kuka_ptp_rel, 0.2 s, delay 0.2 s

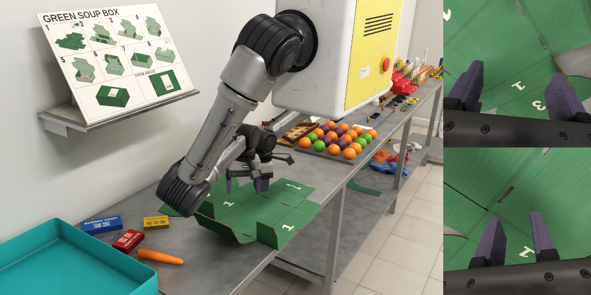R joints 36 36 -93 105 37 -72 24, 301 -137 61, 0 0 -100, -82 58 0, 33. L joints 22 23 -76 117 27 -99 36, 250 33 142, 0 0 -100, 70 71 0, 77. Torso joints 622. Base. Camera -441 942 763, 60 -70 -39, -76 -65 0

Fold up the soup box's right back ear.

R: PTP_REL {A1 -1.66, A2 2.28, A3 4.28, A4 -1.88, A5 1.22, A6 0.85, A7 7.64}
R: GRIP(0.0)
L: PTP_REL {A1 2.33, A2 -2.06, A3 -4.14, A4 -4.75, A5 0.53, A6 3.81, A7 -10.22}
L: GRIP(88.3)
